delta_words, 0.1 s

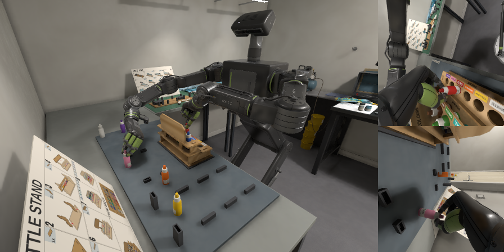R -259 402 616, -44 71 -55, 78 0 -63, 5, tips 15 32 124, 15 61 126, 7 44 72, -10 40 63, -21 39 57. L -14 355 776, -42 91 -5, 12 0 -99, 6, tips 15 -31 124, 16 -60 125, 7 -45 63, -11 -42 56, -22 -42 51. Base. Camera 1283, -1 42 91, 100 1 0

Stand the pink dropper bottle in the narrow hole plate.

R right 0 close 5t501511497i502488496m500500497r500500497l501500498 L down 2 close 6t501489497i501510497m500500500r500500500l501501501 B500500500
